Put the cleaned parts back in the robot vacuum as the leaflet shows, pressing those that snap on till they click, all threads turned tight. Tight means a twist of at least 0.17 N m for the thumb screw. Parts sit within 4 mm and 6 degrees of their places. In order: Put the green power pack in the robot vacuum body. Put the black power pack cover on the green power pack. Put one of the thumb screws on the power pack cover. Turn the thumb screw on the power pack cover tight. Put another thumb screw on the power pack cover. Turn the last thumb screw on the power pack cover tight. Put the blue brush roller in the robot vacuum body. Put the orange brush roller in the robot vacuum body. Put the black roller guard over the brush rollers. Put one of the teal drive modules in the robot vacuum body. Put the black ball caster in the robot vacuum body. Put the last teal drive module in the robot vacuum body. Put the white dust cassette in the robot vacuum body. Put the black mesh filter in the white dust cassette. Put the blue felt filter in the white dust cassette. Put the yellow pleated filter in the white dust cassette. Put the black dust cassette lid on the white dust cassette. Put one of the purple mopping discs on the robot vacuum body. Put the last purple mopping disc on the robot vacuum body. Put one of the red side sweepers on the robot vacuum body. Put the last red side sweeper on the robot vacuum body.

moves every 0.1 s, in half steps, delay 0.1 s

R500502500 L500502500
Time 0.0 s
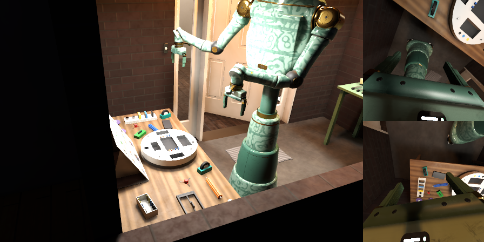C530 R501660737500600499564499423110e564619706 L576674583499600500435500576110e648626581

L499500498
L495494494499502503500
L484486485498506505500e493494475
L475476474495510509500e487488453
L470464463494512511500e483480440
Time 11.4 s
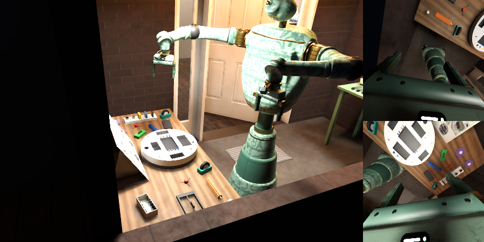C530 R479651640500600499401500517110e523597698 L600649520499600499444500583110e672592510

R500540500e498538501 L500540500e501538497
R501540502e498538501 L500540500e501538497
R503538501e498536501 L502538499e499536498
R502540499e498536501 L502538499e501536497
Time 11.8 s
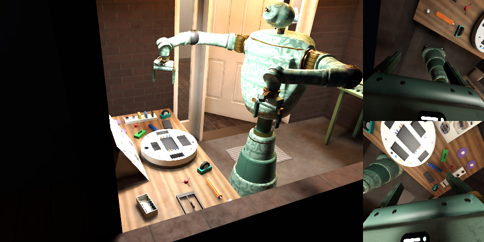C530 R479659640500600499401500517110e523605698 L600657520499600499444500583110e672600509

R500538500e497536499 L501536502e499536498
R500538500e498538501 L501538502e499536498
R500536500e496534500 L500536500e499534498
R501540502e496540502 L500542500e498538496
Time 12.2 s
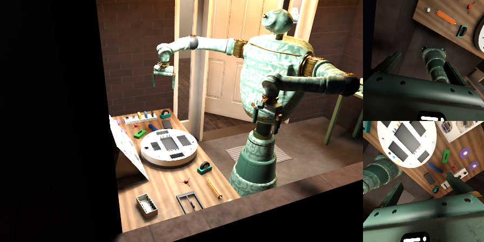C530 R479667640500600499401500517110e522613699 L600665520499600499444501583110e672608509

R501544502e495544503 L500546500e498544496
R500546500e496548502 L500546500e500546496
R500544500e496542502 L500542500e500540496
R503542501e496540502 L501542502e500538496
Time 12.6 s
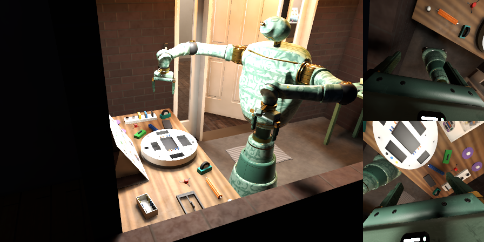C530 R479676640499600499401500517110e522623699 L600674519499600499444500583110e671617508

R503536501e496536502 L503536501e500534496
R502536499e496536500 L502536499e500534496
R500538500e496536500 L500538500502500499500e499536494
R501540502e494538501 L500540500e499538494
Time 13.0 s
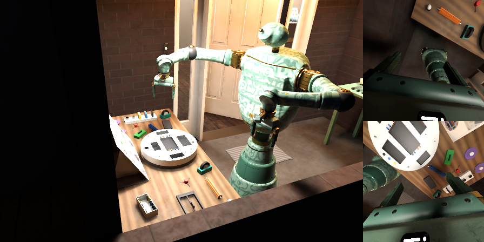C530 R479684640500600499401500516110e521631700 L600682519499600499444500583110e671625507

R501544502e495546503 L501544502e499544494
R502544499e495546503 L501544502e499544494
R500544500e494546501 L500544500e499544494
R501542502e495544503 L500542500e499540494
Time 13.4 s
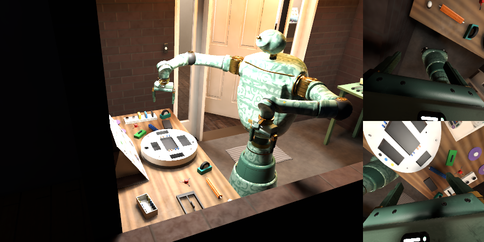C530 R479693640500600499401500517110e520640700 L600691520500600500444500583110e671634505

R501540502e495542503 L501540502e499540494
R501538502e495540503 L501538502e499540494
R502534499e495538503 L502532499e501536493
R502526499e495536503 L502526499e502530495
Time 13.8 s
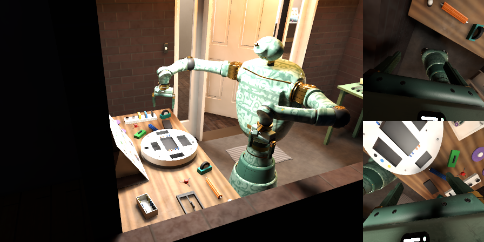C530 R479701640500600499401500517110e519649701 L600699520500600500444500583110e671643504

R501518502e496526502 L503520501498500501500e500522496
R501512502e498514501 L501512502e501512497
Re501506502
hold
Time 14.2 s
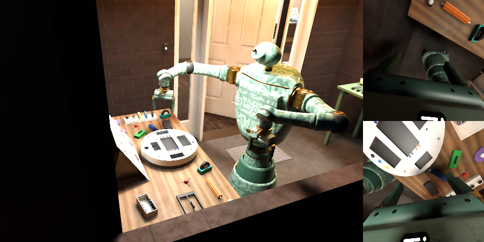C530 R479704640499600499401500517110e518653702 L600702520499600499444500583110e671646503

hold
hold
hold
L501504502
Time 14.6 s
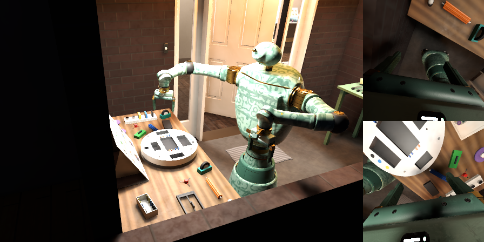C530 R479704640500600499401500517110e518653701 L600702520499600499444500583110e671646503

R500512500e497514499 L500514500e499512498
R500530500e496534500 L500530500502500499500e497528495
R500548500e494550501 L499546498e497542493
R500554500e494552501 L499552498e498546490
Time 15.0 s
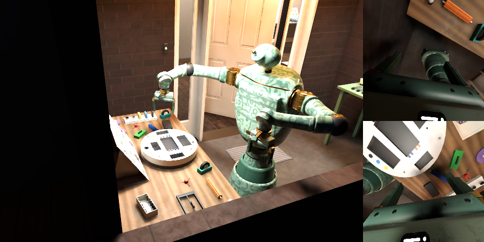C530 R479710640500600499401500516110e518659702 L600708520500600500444500583110e670651502

R500554500e494554501 L501554502e498548490
R501544502e495550503 L503546501e498544492
R503530501e495542503 L503532501e498536492
Re495532503 L503514501498500501500e501524493
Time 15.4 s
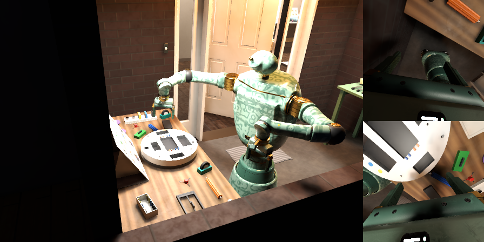C530 R479719640499600499401500517110e517670702 L600717520500600500444500583110e670660500

hold
hold
hold
hold
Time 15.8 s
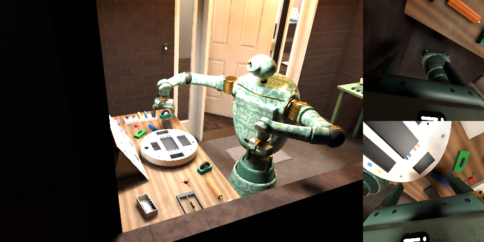C530 R479719640499600499401500517110e516672702 L600717520499600499444500583110e670662500

hold
B501500499
R501502502 B503501498
R501502502 B506502496
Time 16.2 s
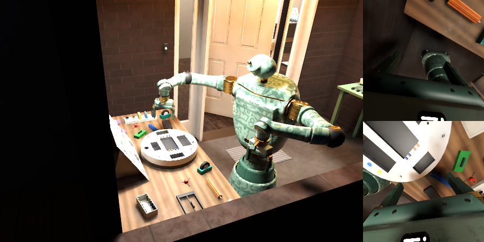C530 R479719640500600499401500517110e516672702 L599717519499600499444501583110e669662499

B508502494
B510502492
B513503490
B515504488
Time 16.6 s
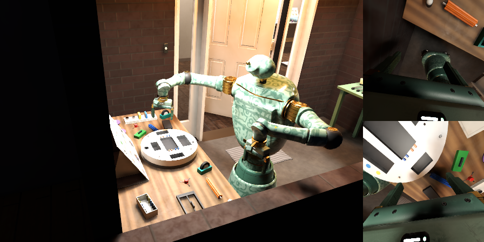C530 R476719640500600499402500519110e515672702 L594717517499600499446501584110e663662495

B517505486
B519505485
B521505484
B523506483
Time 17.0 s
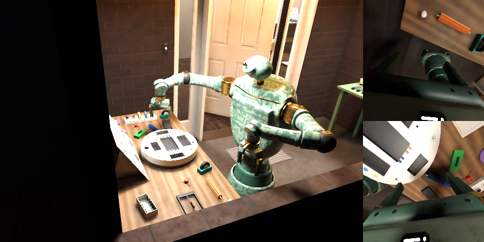C530 R472719641499600499403500523110e513672701 L584717512499600499449500586110e652662488

B524506481
B525506480
B526507480
B527507480
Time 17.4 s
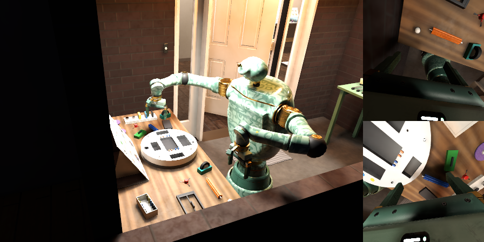C530 R465719642499600499404500529110e510672699 L570717507499600499455501589110e637662479

B527507479
B527507479
B527507479
B526506480
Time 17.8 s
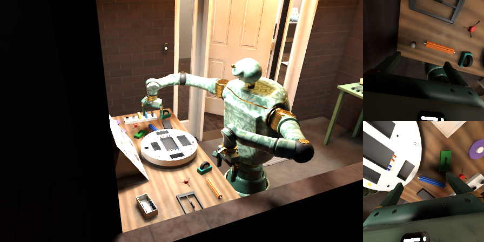C530 R459719643499600499406500535110e507672698 L555717502499600499460501592110e620662470

B526506480
B525506481
B524506481
B523506482
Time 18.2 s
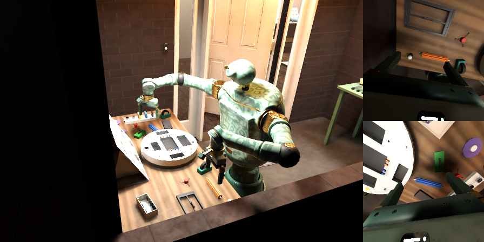C530 R453719645499600499409500540110e504672697 L540717499499600499466500594110e603662462

B521506484
B519505486
B517504487
B515504488
